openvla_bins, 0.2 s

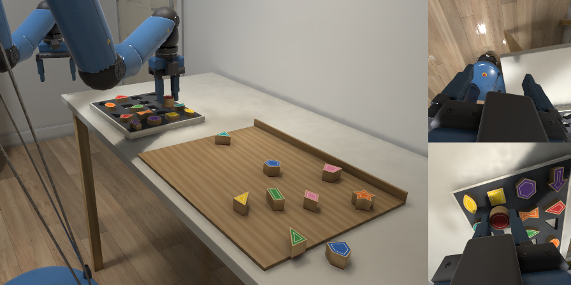R -139 -135 1242, -1 92 40, -86 19 -47, 37. L -551 -231 1469, -2 91 41, 97 -8 22, 94. Base. Camera 462, 2 -91 -41

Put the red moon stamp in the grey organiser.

117 126 141 128 128 128 95 128 128 128 128 128 128 255 128 128 128
